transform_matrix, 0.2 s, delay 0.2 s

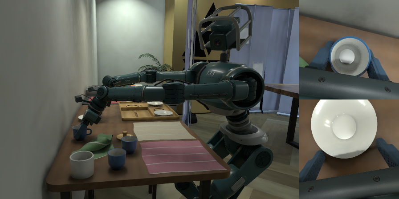R 661 -187 817, 34 0 -94, 1 -100 0, 102. L 729 100 830, 57 1 -82, 1 -100 0, 61. Base. Camera 599 1080 1185, -18 -96 -21, -98 18 2
right matrix: 0.940 0.006 0.340 0.661 0.007 -1.000 -0.002 -0.187 0.340 0.005 -0.940 0.817; gripper: 0.102
left matrix: 0.822 0.010 0.570 0.729 0.006 -1.000 0.010 0.100 0.570 -0.005 -0.822 0.830; gripper: 0.061
base: 0.000 0.000 0.000

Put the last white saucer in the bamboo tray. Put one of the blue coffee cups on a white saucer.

right matrix: 0.940 0.003 0.341 0.665 0.005 -1.000 -0.004 -0.187 0.341 0.005 -0.940 0.818; gripper: 0.110
left matrix: 0.821 0.010 0.570 0.729 0.006 -1.000 0.010 0.101 0.570 -0.005 -0.821 0.830; gripper: 0.051
